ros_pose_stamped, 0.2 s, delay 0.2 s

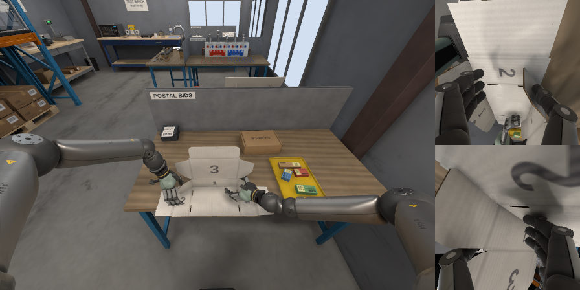R 603 -99 47, 69 53 -49, -72 57 -40, 69, tips 0 -47 145, 23 35 146, 0 39 146, -23 40 146. L 553 176 56, -12 -33 -94, 99 -13 -8, 85, tips 0 54 145, 23 -49 147, 0 -49 147, -23 -47 147. Base. Camera 138 -1 745, 75 -2 -66, -3 -100 0
right_pose: {position: {x: 0.6027, y: -0.0995, z: 0.0468}, orientation: {x: -0.464, y: 0.729, z: 0.047, w: 0.501}}
right_gripper: {position: 0.0686}
right_thumb: {thumb_x: 0.0000, thumb_y: -0.0468, thumb_z: 0.1447}
right_index: {index_x: 0.0230, index_y: 0.0353, index_z: 0.1457}
right_middle: {middle_x: 0.0000, middle_y: 0.0394, middle_z: 0.1463}
right_ring: {ring_x: -0.0230, ring_y: 0.0396, ring_z: 0.1463}
left_pose: {position: {x: 0.5529, y: 0.1756, z: 0.0562}, orientation: {x: 0.735, y: 0.654, z: -0.157, w: 0.084}}
left_gripper: {position: 0.0850}
left_thumb: {thumb_x: 0.0000, thumb_y: 0.0539, thumb_z: 0.1453}
left_index: {index_x: 0.0230, index_y: -0.0488, index_z: 0.1468}
left_middle: {middle_x: 0.0000, middle_y: -0.0489, middle_z: 0.1468}
left_ring: {ring_x: -0.0230, ring_y: -0.0471, ring_z: 0.1467}
base: {forward: 0.0000, left: 0.0000, turn_left: 0.000}

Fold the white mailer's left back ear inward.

right_pose: {position: {x: 0.6010, y: -0.1019, z: 0.0400}, orientation: {x: -0.464, y: 0.730, z: 0.042, w: 0.501}}
right_gripper: {position: 0.0671}
right_thumb: {thumb_x: 0.0000, thumb_y: -0.0457, thumb_z: 0.1449}
right_index: {index_x: 0.0230, index_y: 0.0402, index_z: 0.1468}
right_middle: {middle_x: 0.0000, middle_y: 0.0393, middle_z: 0.1463}
left_pose: {position: {x: 0.5443, y: 0.1125, z: 0.0606}, orientation: {x: 0.748, y: 0.644, z: -0.137, w: 0.081}}
left_gripper: {position: 0.0812}
left_thumb: {thumb_x: 0.0000, thumb_y: 0.0539, thumb_z: 0.1452}
left_index: {index_x: 0.0230, index_y: -0.0424, index_z: 0.1468}
left_middle: {middle_x: 0.0000, middle_y: -0.0427, middle_z: 0.1468}
left_ring: {ring_x: -0.0230, ring_y: -0.0421, ring_z: 0.1467}
